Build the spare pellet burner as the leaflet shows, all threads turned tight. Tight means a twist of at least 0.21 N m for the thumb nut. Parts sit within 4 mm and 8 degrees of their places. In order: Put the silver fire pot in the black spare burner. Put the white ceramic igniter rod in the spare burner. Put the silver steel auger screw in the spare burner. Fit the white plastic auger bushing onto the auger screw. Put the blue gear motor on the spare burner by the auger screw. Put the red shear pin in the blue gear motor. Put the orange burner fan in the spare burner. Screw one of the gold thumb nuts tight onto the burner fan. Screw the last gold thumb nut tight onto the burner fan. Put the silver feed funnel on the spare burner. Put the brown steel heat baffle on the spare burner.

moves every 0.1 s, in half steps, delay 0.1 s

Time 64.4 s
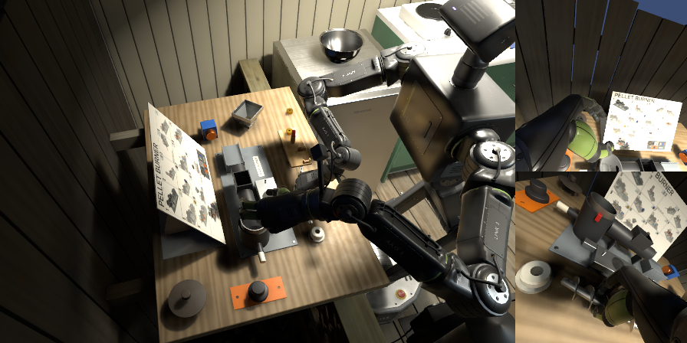C551 R544739414501600500400501497009t515530625i524553626m507554626r490540566l479539560e551685490 L505658361462565566587500550046t515484624i523423626m506422625r490460566l478461560e608661311

Rt503529489i497490495m499491494
Rt503525490i497488495r500500497l501501497
Rt503520492i497488495m499488494r500500497l501500497
R502490502r500500497
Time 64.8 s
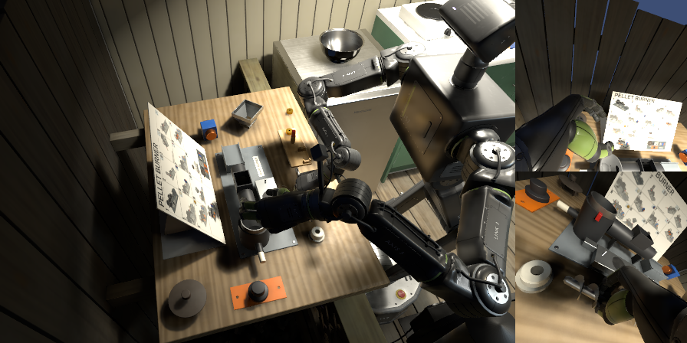C551 R544739414501600500400501497000t512540622i524552625m506554625r490540563l479539557e551685490 L505658361462565566587500550046t515484624i523423626m506422625r490460566l478461560e608661311

R502482502t506516494r500500497l500500498
R499470508
R496460516500498502500t507518493i497490496r500500497l500500498
R491446533498496502500e491470535
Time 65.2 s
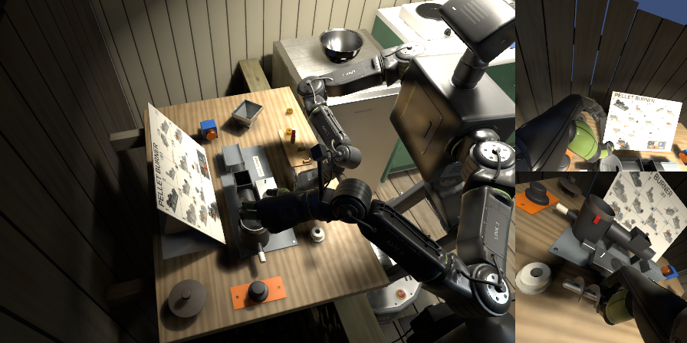C551 R544735414501600500400501496000t512539622i523551624m505552624r491540560l479539554e551683492 L505658361462565566587500550046t515484624i523423626m506422625r490460566l478461560e608661311

R485438551498496502500r499501498l500501498e491462555
R479436570498494502500e496458578
R474438582496492504500e507460595
R467446589496492504500i498489495r500501499l500501499e516458604
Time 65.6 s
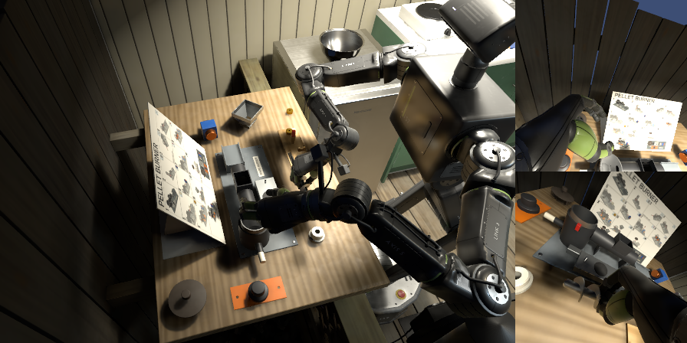C551 R539723426500600497400499492000t512540622i523551625m505552624r490540558l479540552e550675508 L505658361462565566587500550046t515484624i523423626m506422625r490460566l478461560e608661311

R461460589496492504500e528464607
R449474585496492504500e538474602
R438484580496492504500t508518493m501490494r500501499l500501499e543480591
R425494573498494504500e541486576
